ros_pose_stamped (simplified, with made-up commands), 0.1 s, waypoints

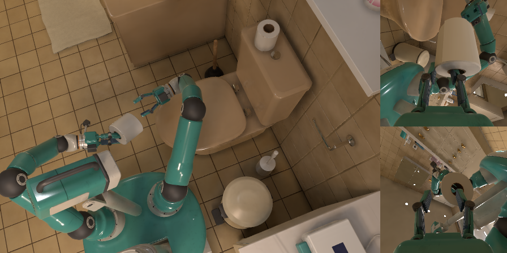R 444 -177 725, -19 98 -1, -74 -15 -66, 56. L 350 -44 715, -15 -94 -31, 14 -33 93, 30. Camera -170 -244 2010, 33 -8 -94, -36 -93 -5
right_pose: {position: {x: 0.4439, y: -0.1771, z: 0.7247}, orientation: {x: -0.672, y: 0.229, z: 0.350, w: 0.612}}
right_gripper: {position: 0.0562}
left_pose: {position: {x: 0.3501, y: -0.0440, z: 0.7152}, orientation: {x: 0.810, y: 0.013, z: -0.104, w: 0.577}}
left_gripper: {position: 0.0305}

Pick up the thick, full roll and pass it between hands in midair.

right_pose: {position: {x: 0.4437, y: -0.1762, z: 0.7238}, orientation: {x: -0.675, y: 0.228, z: 0.349, w: 0.609}}
left_pose: {position: {x: 0.3495, y: -0.0430, z: 0.7144}, orientation: {x: 0.811, y: 0.014, z: -0.106, w: 0.576}}
left_gripper: {position: 0.0220}
